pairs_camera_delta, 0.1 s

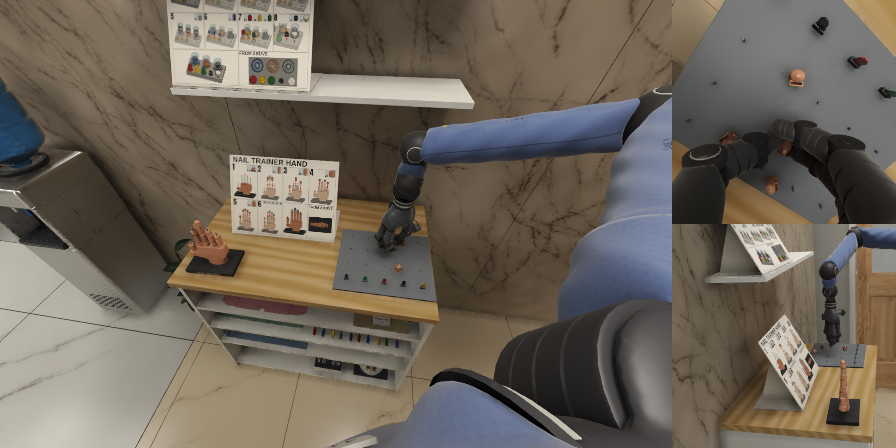R 194 73 912, -4 74 68, -89 28 -35, 0, tips 0 -13 175, 15 -4 173, -15 18 178. Head -26 43. Camera 747, 0 -72 -69

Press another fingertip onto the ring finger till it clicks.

position x=-54 y=-9 z=-11 rotation rx=-0.6 ry=-5.4 rz=-5.1 thumb thumb_x=+0 thumb_y=+23 thumb_z=-11 index index_x=+0 index_y=-11 index_z=-6 middle middle_x=+0 middle_y=-25 middle_z=-11 | head pan=+0.1 tilt=+0.0
